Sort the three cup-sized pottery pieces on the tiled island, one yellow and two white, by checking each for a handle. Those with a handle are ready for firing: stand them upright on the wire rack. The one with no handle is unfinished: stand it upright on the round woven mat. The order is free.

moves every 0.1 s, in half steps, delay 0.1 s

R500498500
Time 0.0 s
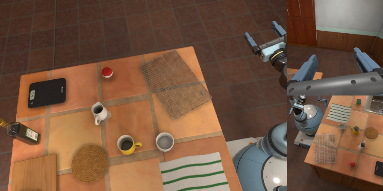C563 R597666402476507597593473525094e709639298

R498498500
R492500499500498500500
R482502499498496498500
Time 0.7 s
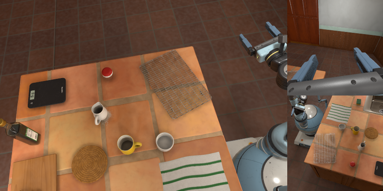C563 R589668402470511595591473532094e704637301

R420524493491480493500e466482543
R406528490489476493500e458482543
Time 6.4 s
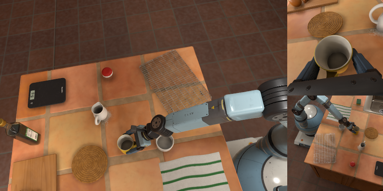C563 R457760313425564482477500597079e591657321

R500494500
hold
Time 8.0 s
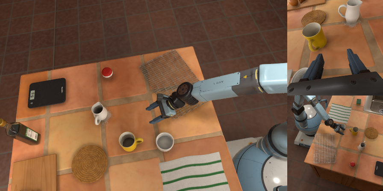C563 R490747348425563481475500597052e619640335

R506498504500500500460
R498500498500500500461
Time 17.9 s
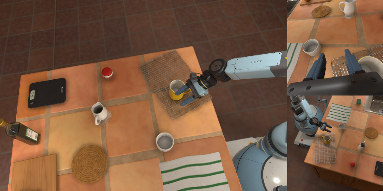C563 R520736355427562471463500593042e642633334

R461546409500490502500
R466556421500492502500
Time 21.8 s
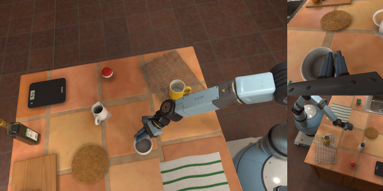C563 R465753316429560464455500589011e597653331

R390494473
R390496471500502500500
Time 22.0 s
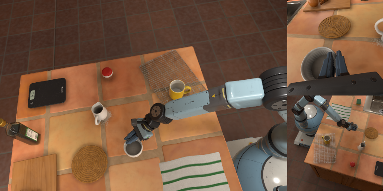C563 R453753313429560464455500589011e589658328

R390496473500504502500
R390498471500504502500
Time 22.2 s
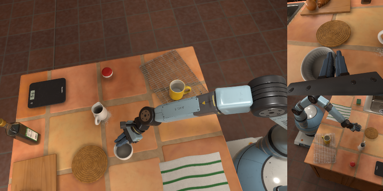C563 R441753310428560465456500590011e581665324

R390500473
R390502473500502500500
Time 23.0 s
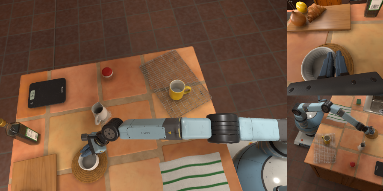C563 R404758300427560467459500591011e556703312

R494502498
hold
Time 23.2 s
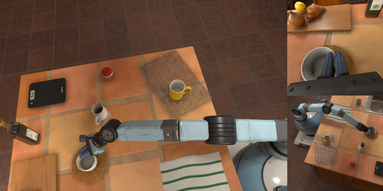C563 R403758300427560467459500591011e555704312

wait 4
R500496502
hold
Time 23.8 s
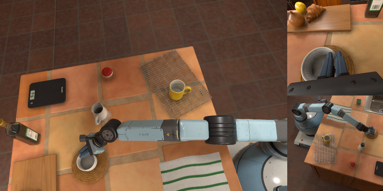C563 R403758300427560467459500591011e555704312

hold
hold
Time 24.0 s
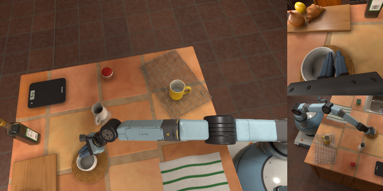C563 R403758300427560467459500591011e555704312

R500508498
R500516498
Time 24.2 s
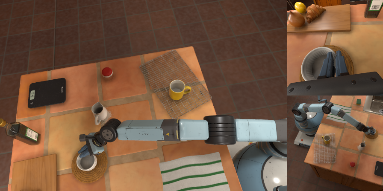C563 R403759300427560467459500591011e555705312

R500518500
R502512500
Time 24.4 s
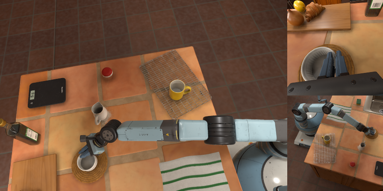C563 R403761300427560467459500591011e555705312

R502508498
R500504498500500500532
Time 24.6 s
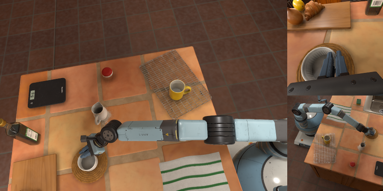C563 R403762300427560467459500591011e555705313

hold
R500502500
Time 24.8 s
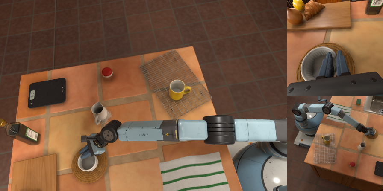C563 R403763300427560467459500591023e554706313

hold
R500498500
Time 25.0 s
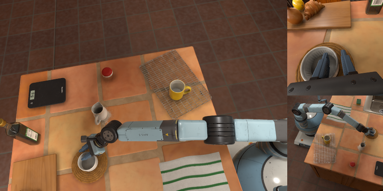C563 R403763300427560467459500591041e554706313

hold
hold
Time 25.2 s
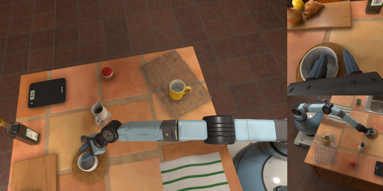C563 R403763300427560467459500591043e554706313

hold
R508480503
R516460505
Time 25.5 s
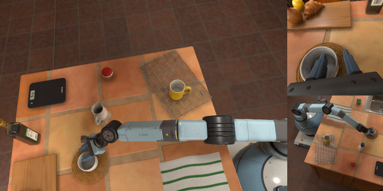C563 R403762301427560467459500591043e555705313

R527436514
R536424523500498500500
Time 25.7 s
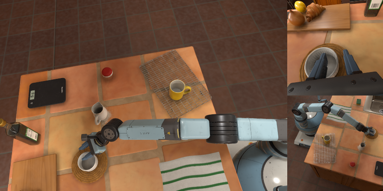C563 R407754303427560467459500591043e557699313

R543416542500494500500
R544426556498490500540
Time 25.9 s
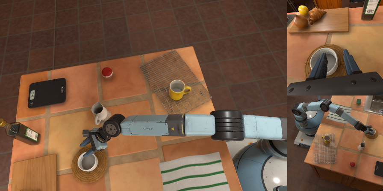C563 R410747306427560466457500590043e561691315

R540444576498488502540
R537458585498486502540
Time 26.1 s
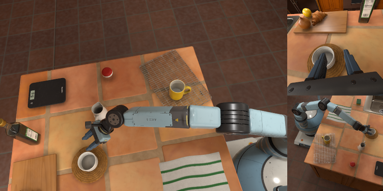C563 R415740316429559462453500588058e565686321

R532478595498484502533
R530490599498482502500
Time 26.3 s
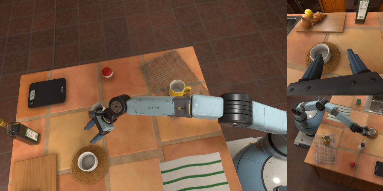C563 R418739323430558458449500586072e566683328

R528498601498482504500
R528498599498484504500
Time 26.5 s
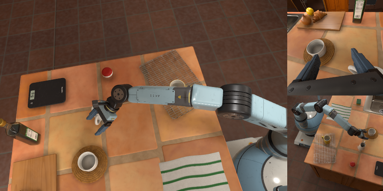C563 R421739334432557453443500582087e566684336

R528504599500484502500
R526506598500486502500
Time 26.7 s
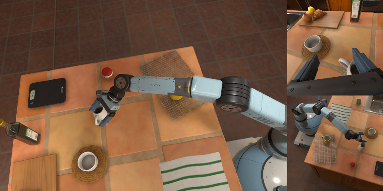C563 R424739347435556448438500578087e567685343

R526510594498488502500
R523510586498490502500
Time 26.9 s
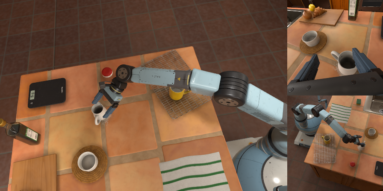C563 R427741357437555445435500576087e567687350

R517508566498492500500
R512508543
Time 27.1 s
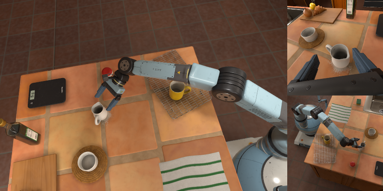C563 R428742364439555443433501574087e566690355

R506502519500498500500
hold
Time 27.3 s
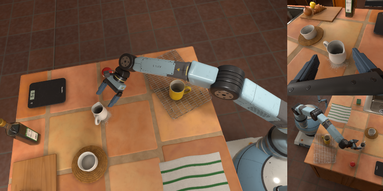C563 R429742365439555443432501573087e566691357

R500498500
hold
hold
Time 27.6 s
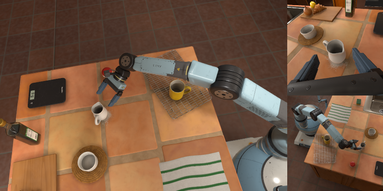C563 R429742365439555443432500574087e566691357

R491508491
R478520480
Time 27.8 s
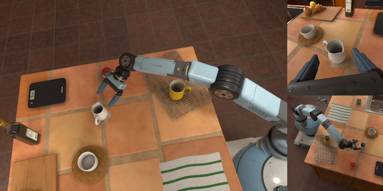C563 R428743365439555443432500574087e566692357

R464532469
R461536465
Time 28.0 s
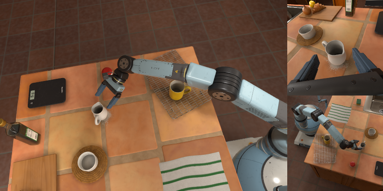C563 R424747361439555443432501574087e563696356

R463536465
R470528473
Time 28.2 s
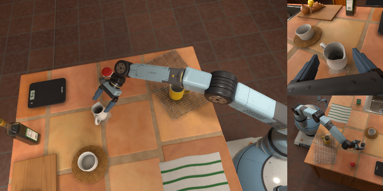C563 R421751358439555443432501573087e560701355

R478520480
R485516485
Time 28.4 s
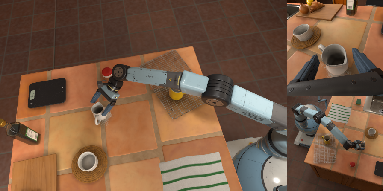C563 R418753356439555443432501574087e558705354

R491506489
hold
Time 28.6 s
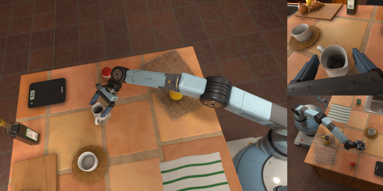C563 R417754355439555443432500574087e557706353

hold
R502496500500500502460
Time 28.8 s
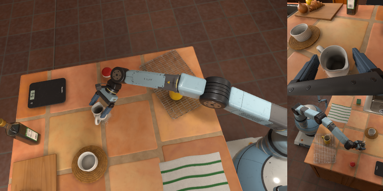C563 R417754355439555443432500574087e557706353

R502496500500500502460
R500496500500500500460
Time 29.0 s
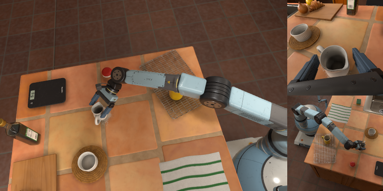C563 R417754355438554443432500574085e558705354

R500498498500500500460
R500498498500500500460
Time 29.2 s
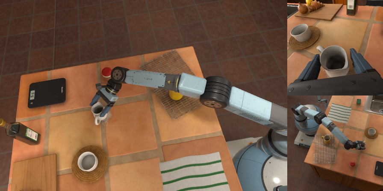C563 R417754355438554443432500574063e557706354

R500496498500500500460
R500498500500500500490
